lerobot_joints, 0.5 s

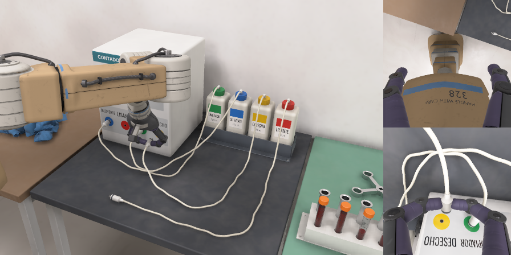R joints 81 58 -94 95 -64 -21 46, 458 -422 80, 33 -8 -94, 23 97 0, 9, tips 0 -13 129, 0 12 129. L joints 155 -17 -137 57 65 96 21, 283 -31 493, 0 0 -100, 0 -100 0, 126, tips 0 75 146, 0 -74 147. Torso joints 496. Camera -465 -602 695, 86 5 -51, 7 -100 2
{"right_j1.pos": 81.0, "right_j2.pos": 58.5, "right_j3.pos": -93.7, "right_j4.pos": 95.2, "right_j5.pos": -64.4, "right_j6.pos": -21.3, "right_j7.pos": 46.1, "right_grip.pos": 7, "right_thumb_x.pos": 0.0, "right_thumb_y.pos": -13.5, "right_thumb_z.pos": 128.5, "right_index_x.pos": 0.0, "right_index_y.pos": 11.9, "right_index_z.pos": 129.3, "left_j1.pos": 155.4, "left_j2.pos": -17.5, "left_j3.pos": -137.2, "left_j4.pos": 56.9, "left_j5.pos": 65.5, "left_j6.pos": 96.3, "left_j7.pos": 20.6, "left_grip.pos": 100, "left_thumb_x.pos": 0.0, "left_thumb_y.pos": 74.6, "left_thumb_z.pos": 146.0, "left_index_x.pos": 0.0, "left_index_y.pos": -74.0, "left_index_z.pos": 146.5, "t1.pos": 495.6}

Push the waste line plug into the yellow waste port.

{"right_j1.pos": 81.6, "right_j2.pos": 54.3, "right_j3.pos": -94.6, "right_j4.pos": 88.1, "right_j5.pos": -64.8, "right_j6.pos": -21.3, "right_j7.pos": 50.1, "right_grip.pos": 0, "right_thumb_x.pos": 0.0, "right_thumb_y.pos": -1.5, "right_thumb_z.pos": 120.5, "right_index_x.pos": 0.0, "right_index_y.pos": -9.1, "right_index_z.pos": 115.3, "left_j1.pos": 155.4, "left_j2.pos": -17.5, "left_j3.pos": -137.1, "left_j4.pos": 56.9, "left_j5.pos": 65.4, "left_j6.pos": 96.3, "left_j7.pos": 20.7, "left_grip.pos": 100, "left_thumb_x.pos": 0.0, "left_thumb_y.pos": 74.6, "left_thumb_z.pos": 146.0, "left_index_x.pos": 0.0, "left_index_y.pos": -74.0, "left_index_z.pos": 146.6, "t1.pos": 495.5}
